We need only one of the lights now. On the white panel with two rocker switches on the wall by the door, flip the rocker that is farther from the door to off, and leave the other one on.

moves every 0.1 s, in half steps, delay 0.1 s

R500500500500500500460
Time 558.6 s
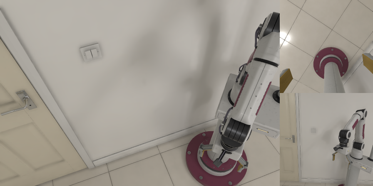C552 R566747349500600500410500543144

R488496503501500503460
R466490509501500507460
R432482521503500514500
R402472532504500521500
R380464542505500528500
R369458548506500531500
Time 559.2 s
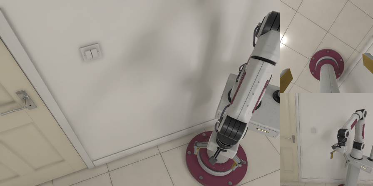C552 R558744351495600501410495543144

R366454554507500534460
R366450558510500533460
R369446564510502533460
R371444567510502533460
R374440570512502533460
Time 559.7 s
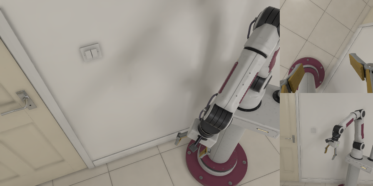C552 R533736362475597506413475542091

R378438572512502533460
R381434575514504534460
R385430577515504532463
R389428581515504532500
R394424585515504532500
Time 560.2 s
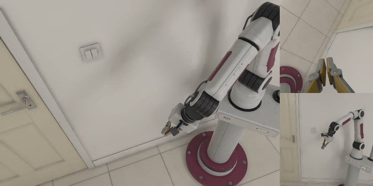C552 R509724376456589513421455541000

R400420588515504530500
R403418589517504531500
R409416592517506531500
R412414593517506531500
R416410595518506529500
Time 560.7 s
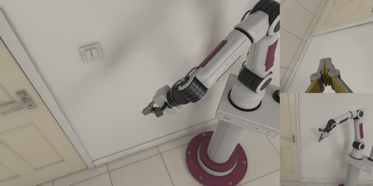C552 R490709393440577523433436538000

R422408597520506530500
R427404599520508530500
R433402600522508529500
R439400602522508529500
R443400602523508527500
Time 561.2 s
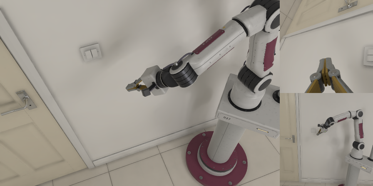C552 R475691412428561534448421532000

R452402597521508526500
R461410588520508524500
R470424574517506520500
R478440558513504516500
R485458539509504510500
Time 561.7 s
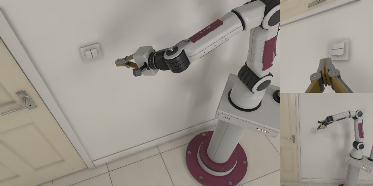C552 R466673430422543544463410522000

R493476521506502507500
hold
hold
hold
hold
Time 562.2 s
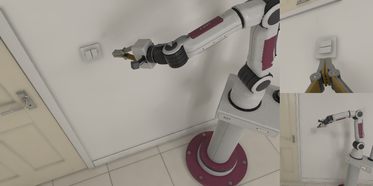C552 R464668435420538547468407519000

R482510507
R461520514
R434532526
R416540534
R403546544
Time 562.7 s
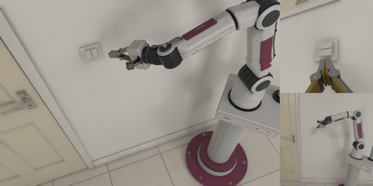C552 R458671437420538547468407519000

R402546547
R416540549
R435528544
R458516538
R474508530
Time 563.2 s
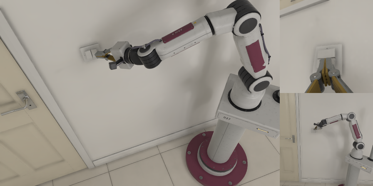C552 R441678446420538547468407519000

R486502522
R493502517
R494500515
R495500513
R494500515
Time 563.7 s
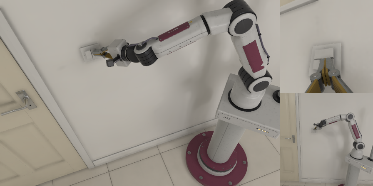C552 R439679450420537547468407519000

R494500515
R495500513
R497500507
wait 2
R515496480500500500540
R533492453500500500540
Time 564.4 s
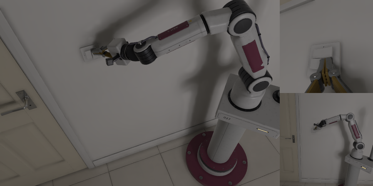C552 R438679451420538547468407519000

R558484420500500500540
R575478400500500500540
R586472389500502500540
R588472390501502498540
R578474405501500498540
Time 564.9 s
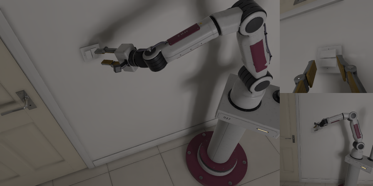C552 R448676437420537547468407519057

R562480426501500498540
R539488454500500500540
R521494476500500500534
hold
R502500496
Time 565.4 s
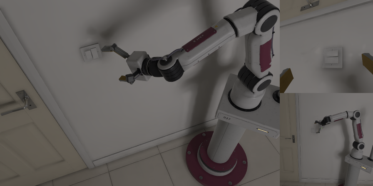C552 R460672424420537547468407519144

hold
hold
hold
hold
hold
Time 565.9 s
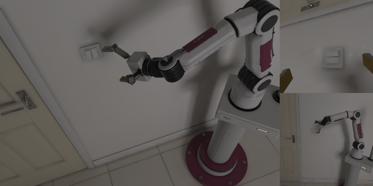C552 R460672423420537547468407519144

hold
hold
hold
hold
hold
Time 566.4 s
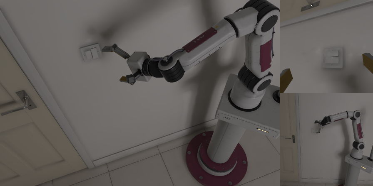C552 R460672423420537547468407519144

done
